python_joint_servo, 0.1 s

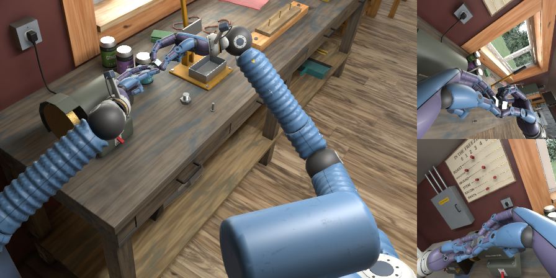R joints 74 30 -30 92 -78 62 -132, 787 -67 331, -34 90 -28, 92 38 12, 23, tips 15 26 145, 24 63 142, 6 65 142, -9 36 57. L joints 86 39 -59 116 39 -50 158, 774 -32 319, 32 -94 9, -89 -26 38, 20, tips 15 -26 145, 24 -63 143, 6 -60 142, -10 -36 57. Torso joints 244. Camera -116 274 964, 63 -36 -69, -44 -90 6
right.servo_j([1.295, 0.528, -0.517, 1.610, -1.362, 1.076, -2.311])
right.gripper.move(0.023)
right.move_thumb(0.015, 0.026, 0.145)
right.move_index(0.024, 0.063, 0.142)
right.move_middle(0.006, 0.065, 0.142)
right.move_ring(-0.009, 0.036, 0.057)
left.servo_j([1.496, 0.675, -1.030, 2.026, 0.672, -0.874, 2.760])
left.gripper.move(0.020)
left.move_thumb(0.015, -0.026, 0.145)
left.move_index(0.024, -0.063, 0.143)
left.move_middle(0.006, -0.060, 0.142)
left.move_ring(-0.010, -0.036, 0.057)
torso.move(0.244)

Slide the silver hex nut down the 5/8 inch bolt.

right.servo_j([1.295, 0.526, -0.520, 1.614, -1.367, 1.071, -2.306])
right.gripper.move(0.008)
right.move_thumb(0.016, 0.044, 0.144)
right.move_index(0.022, 0.054, 0.139)
right.move_middle(0.006, 0.054, 0.138)
right.move_ring(-0.009, 0.035, 0.058)
left.servo_j([1.496, 0.675, -1.030, 2.026, 0.673, -0.873, 2.759])
left.gripper.move(0.005)
left.move_thumb(0.018, -0.054, 0.142)
left.move_index(0.021, -0.046, 0.136)
left.move_middle(0.006, -0.047, 0.136)
